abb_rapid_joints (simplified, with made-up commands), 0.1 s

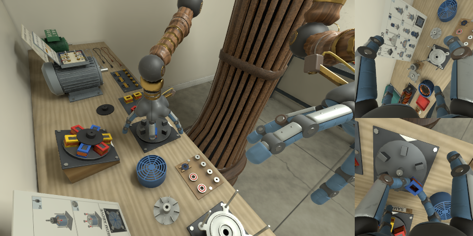R joints -11 18 -22 62 7 -78 -21, 595 10 64, 0 0 -100, 61 79 0, 35, tips 0 -27 178, 117 0 177, 0 27 178, -115 0 177. L joints 15 4 20 112 28 -88 26, 634 455 355, 61 -17 -77, -50 -84 -20, 195, tips 0 110 179, 110 0 179, 0 -110 179, -110 0 179. Torso joints 706. Base. Camera 877 418 590, -53 -52 -67, -75 66 8
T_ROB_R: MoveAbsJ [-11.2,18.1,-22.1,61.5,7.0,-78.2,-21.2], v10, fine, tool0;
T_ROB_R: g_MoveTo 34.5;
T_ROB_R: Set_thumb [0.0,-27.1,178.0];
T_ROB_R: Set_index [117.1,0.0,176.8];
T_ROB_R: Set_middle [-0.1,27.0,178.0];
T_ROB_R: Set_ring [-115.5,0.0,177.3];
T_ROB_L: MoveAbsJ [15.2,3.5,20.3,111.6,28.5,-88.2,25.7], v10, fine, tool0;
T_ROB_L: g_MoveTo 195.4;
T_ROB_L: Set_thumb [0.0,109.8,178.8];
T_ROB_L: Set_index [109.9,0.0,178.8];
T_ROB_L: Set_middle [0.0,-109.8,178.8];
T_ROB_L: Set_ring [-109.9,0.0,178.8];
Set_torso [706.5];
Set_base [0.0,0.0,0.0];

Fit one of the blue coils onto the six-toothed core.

T_ROB_R: MoveAbsJ [-11.4,18.4,-22.1,60.4,7.1,-77.4,-21.1], v50, fine, tool0;
T_ROB_R: g_MoveTo 19.6;
T_ROB_R: Set_thumb [0.0,-17.2,172.9];
T_ROB_R: Set_index [116.7,0.0,177.0];
T_ROB_R: Set_middle [0.0,11.9,170.6];
T_ROB_R: Set_ring [-115.1,0.0,177.5];
Set_base [0.2,0.2,0.0];
